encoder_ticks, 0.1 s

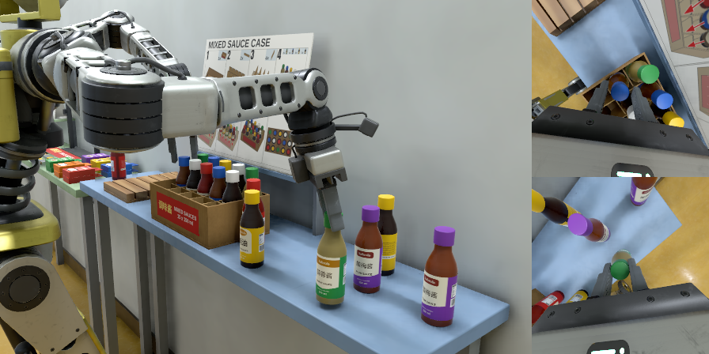R joints 122 106 -122 112 -107 81 -140, 336 -516 147, 22 -13 -97, -51 -86 0, 28. L joints 110 15 -116 111 -89 76 -43, 390 56 152, 18 18 -97, 70 -71 0, 42. Torso joints 429. Base. Camera -213 -1031 390, 61 76 -23, 78 -62 0
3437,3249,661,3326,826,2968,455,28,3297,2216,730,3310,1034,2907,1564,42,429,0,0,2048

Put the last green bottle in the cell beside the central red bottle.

3480,3242,715,3338,857,3060,452,0,3329,2245,748,3328,1062,2926,1540,42,430,0,0,2048
